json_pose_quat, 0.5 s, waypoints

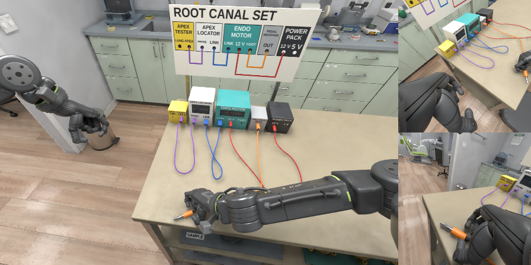R 321 65 7, -24 36 -90, 83 56 1, 14, tips 14 21 90, 15 59 92, 6 37 62, -9 34 55, -18 33 50. L 405 331 191, -45 -19 -87, -86 35 37, 18, tips 14 -18 91, 14 -61 91, 5 -36 62, -8 -33 55, -18 -33 50. Base. Head 8 46. Camera 133 13 545, 69 9 -72, 14 -99 0
{"right": {"position": [0.321, 0.065, 0.007], "rotation": [0.194, -0.455, -0.862, -0.106], "gripper": 0.014, "thumb": [0.014, 0.021, 0.090], "index": [0.015, 0.059, 0.092], "middle": [0.006, 0.037, 0.062], "ring": [-0.009, 0.034, 0.055], "little": [-0.018, 0.033, 0.050]}, "left": {"position": [0.405, 0.331, 0.191], "rotation": [0.244, 0.566, -0.785, -0.058], "gripper": 0.018, "thumb": [0.014, -0.018, 0.091], "index": [0.014, -0.061, 0.091], "middle": [0.005, -0.036, 0.062], "ring": [-0.008, -0.033, 0.055], "little": [-0.018, -0.033, 0.050]}, "base": [0.000, 0.000, 0.000], "head": [0.138, 0.800]}

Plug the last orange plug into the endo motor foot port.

{"right": {"position": [0.319, 0.070, -0.004], "rotation": [0.194, -0.455, -0.862, -0.107], "thumb": [0.014, 0.022, 0.090], "index": [0.014, 0.057, 0.092]}, "left": {"thumb": [0.013, -0.018, 0.091]}, "head": [0.136, 0.800]}
